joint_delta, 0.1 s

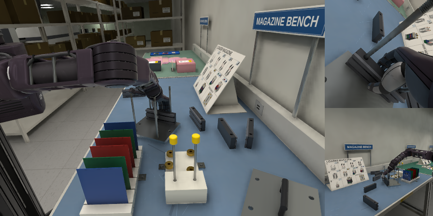R joints 100 43 -121 103 -110 33 -146, 532 -109 47, -1 -2 -100, 79 61 -2, 35, tips 12 15 105, 18 63 105, 3 63 105, -11 64 102, -23 66 92. Torso joints 618. Base. Camera 209 -750 415, 42 80 -43, 87 -49 -6

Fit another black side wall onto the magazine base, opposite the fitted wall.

R524504504508532515482501t500500500i500501500m500500500r500499500l500500500
